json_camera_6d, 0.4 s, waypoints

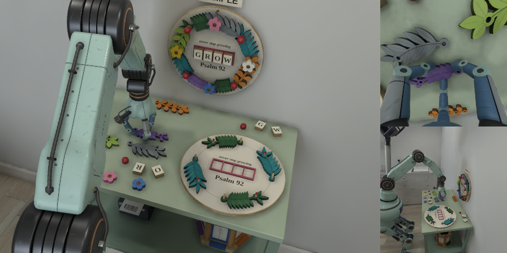R -155 19 1163, -3 74 67, -40 -62 67, 37, tips 0 -28 145, 22 12 145, -23 13 145. Base. Camera 812, 4 -74 -67
{"arm": {"position": [-0.155, 0.019, 1.163], "rotation": [-0.915, 0.247, -0.317, -0.401, -0.621, 0.673], "gripper": 0.037, "thumb": [0.000, -0.028, 0.145], "index": [0.022, 0.012, 0.145], "middle": [-0.023, 0.013, 0.145]}, "base": [0.000, 0.000, 0.000]}

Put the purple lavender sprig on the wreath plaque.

{"arm": {"position": [-0.153, 0.009, 1.152], "rotation": [-0.919, 0.241, -0.312, -0.393, -0.631, 0.669], "gripper": 0.022, "thumb": [0.000, -0.022, 0.143], "index": [0.016, 0.009, 0.143], "middle": [-0.015, 0.009, 0.142]}, "base": [0.000, 0.000, 0.000]}
